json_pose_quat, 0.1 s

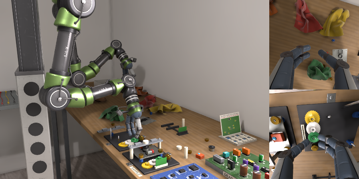R 311 -219 853, 0 2 -100, -18 98 2, 22, tips 0 -21 146, 12 19 147, -12 18 147. L 467 289 1005, 27 5 -96, 29 -96 3, 20, tips 0 20 146, 12 -18 147, -12 -18 147. Base. Camera -59 -1327 1330, 31 92 -22, 95 -32 -2
{"right": {"position": [0.311, -0.219, 0.853], "rotation": [0.000, -0.089, 0.996, 0.011], "gripper": 0.022, "thumb": [0.000, -0.021, 0.146], "index": [0.012, 0.019, 0.147], "middle": [-0.012, 0.018, 0.147]}, "left": {"position": [0.467, 0.289, 1.005], "rotation": [0.005, -0.979, -0.146, -0.140], "gripper": 0.020, "thumb": [0.000, 0.020, 0.146], "index": [0.012, -0.018, 0.147], "middle": [-0.012, -0.018, 0.147]}, "base": [0.000, 0.000, 0.000]}

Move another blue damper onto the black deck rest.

{"right": {"position": [0.311, -0.219, 0.906], "rotation": [0.006, -0.088, 0.996, 0.014], "index": [0.012, 0.018, 0.147], "middle": [-0.012, 0.018, 0.146]}, "left": {"rotation": [0.004, -0.979, -0.146, -0.140], "thumb": [0.000, 0.019, 0.146]}}
